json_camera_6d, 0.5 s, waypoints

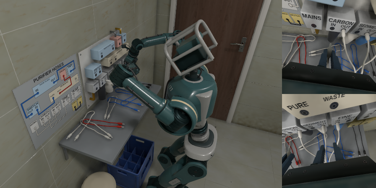R -108 -179 1475, -41 65 64, 35 -53 77, 28. L -165 -52 1359, -58 44 69, 50 -48 72, 13. Base. Camera 1763, 1 -83 -56
{"right": {"position": [-0.108, -0.179, 1.475], "rotation": [-0.841, -0.541, 0.016, 0.355, -0.529, 0.771], "gripper": 0.028}, "left": {"position": [-0.165, -0.052, 1.359], "rotation": [-0.646, -0.760, -0.061, 0.495, -0.479, 0.725], "gripper": 0.013}, "base": [0.000, 0.000, 0.000]}

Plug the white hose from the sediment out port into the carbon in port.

{"right": {"position": [0.005, -0.160, 1.495], "rotation": [-0.932, -0.355, 0.069, 0.267, -0.545, 0.795], "gripper": 0.028}, "left": {"position": [-0.199, -0.058, 1.385], "rotation": [-0.643, -0.763, -0.065, 0.499, -0.481, 0.721], "gripper": 0.000}, "base": [0.000, 0.000, 0.000]}
